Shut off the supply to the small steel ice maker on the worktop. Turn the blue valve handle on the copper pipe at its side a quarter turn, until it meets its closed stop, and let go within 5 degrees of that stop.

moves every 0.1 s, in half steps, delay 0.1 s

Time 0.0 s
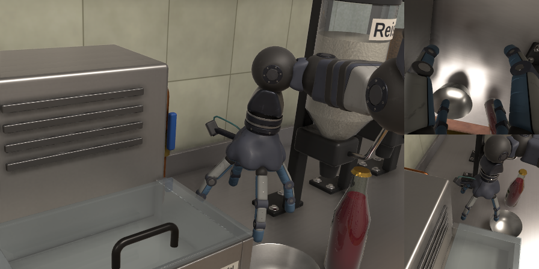C521 R527602433492600506598507518150t500414647i586500647m500586647r414500647e563533379

hold
R497500499501500504500t500504500i496500500m500496500r504500500
R493498498505502507500t500507500i493500500m500493500r507500500
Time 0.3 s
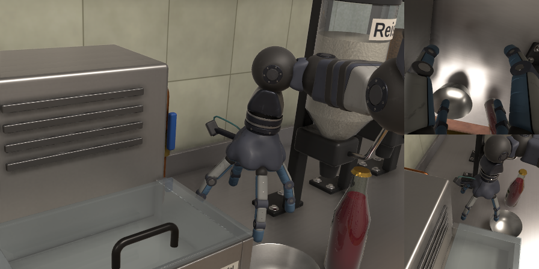C521 R527602433492599506598507518150t500414647i586500647m500586647r414500647e563533379

R489496500507504512500t500510500i490500500m500490500r510500500
R483492500512504519500t500510500i490500500m500490500r510500500
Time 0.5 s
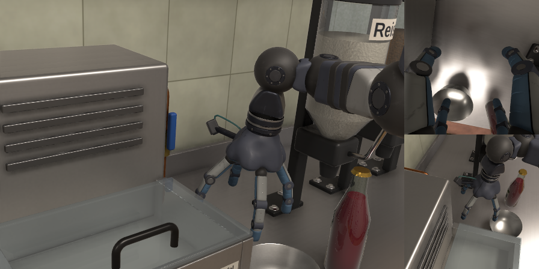C521 R526602433489599508598510517144t500420647i580500647m500580647r420500647e563534378

R482488498516506524500t500509500i490500500m500490500r510500500
R479484495517506526500t500507500i489500500m500490500r510500500
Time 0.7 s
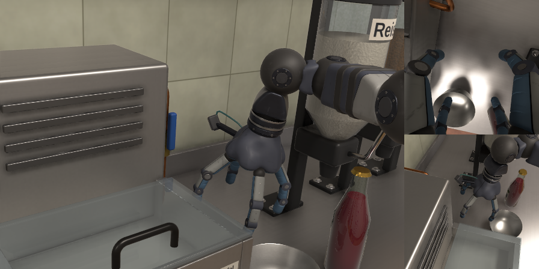C521 R524601433481597513597517516131t500426647i574500647m500574647r426500647e565536375

R480478497519506527500t500505500i489500500m500489500r511500500
R481474497519508527500t500505500i489500500m500489500r511500500
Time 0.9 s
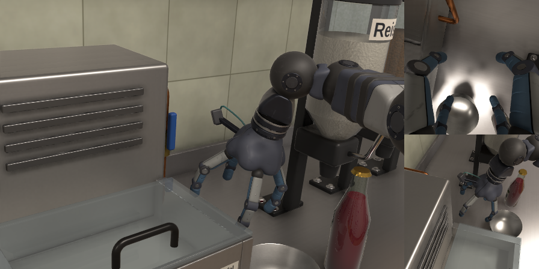C521 R521599433472594520596526515121t500431647i567500647m500568647r432500647e567538370

R485472495521506526500t500506500i489500500m500489500r511500500
R486468497521506526500t500507500i489500500m500489500r511500500
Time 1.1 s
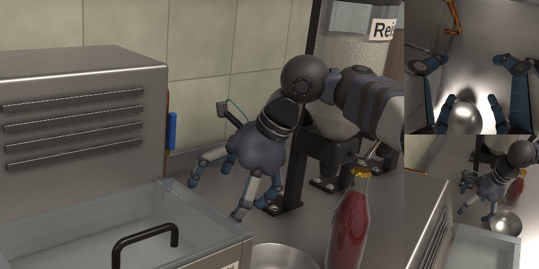C521 R519595433463589527593534514111t500434647i561500647m500561647r439500647e569541364

R487466494520506524500t500508500i496500500m500496500r504500500
R490462495522506524500t500509500i496500500m500496500r504500500
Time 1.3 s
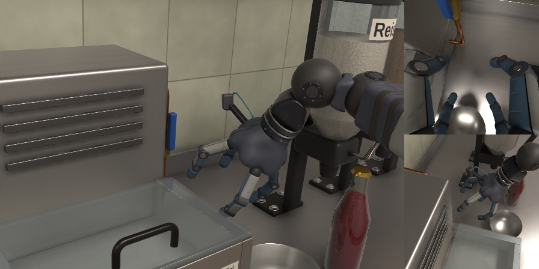C521 R518592433456582535590542515100t500438647i555500647m500555647r445500647e570543357

R491460495523506521500t500509500i497500500m500497500r503500500
R493460494523506521500t500501500i493500499m500493499r507500499
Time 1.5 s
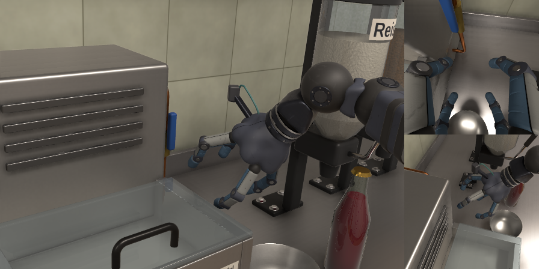C521 R516587432450575543586548517094t500444647i554500647m500554647r446500647e572544351

R495460493521506520500t500514498i474500495m500473495r527500495
R499464492517506517500t500502500i500500499m500499500r501500500
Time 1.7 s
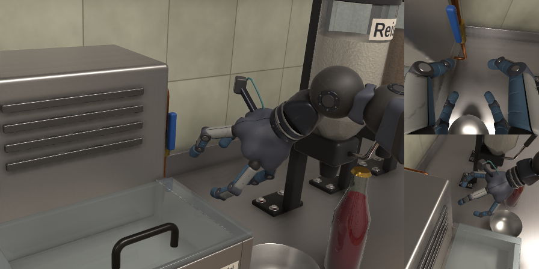C521 R515582432445567550583553519087t500446647i549500647m500550647r450500647e573545344

R498470494513504512500t500501500i506500501
R500478496512502508500
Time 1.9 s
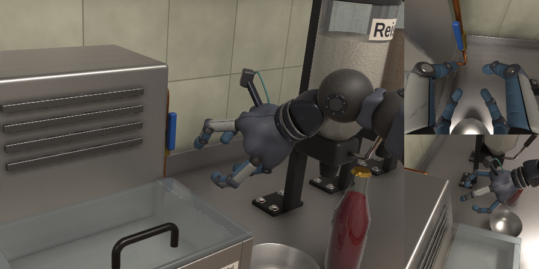C521 R515578431443561555580557521073t500452647i541500645m500541646r459500646e573545339

R499484498509502505500
R499494498503502503500i502500500m500503500r497500500
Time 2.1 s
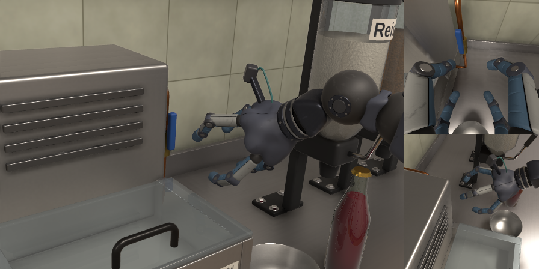C521 R515576431441557557578558522084t500449647i550500647m500549647r451500647e574545337

hold
R500500500501500502500
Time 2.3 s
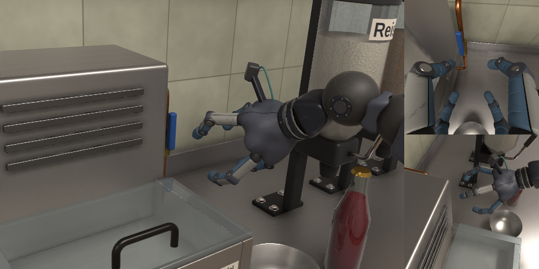C521 R515575431441556558578558523085t500449647i551500647m500550647r450500647e574545335

hold
hold
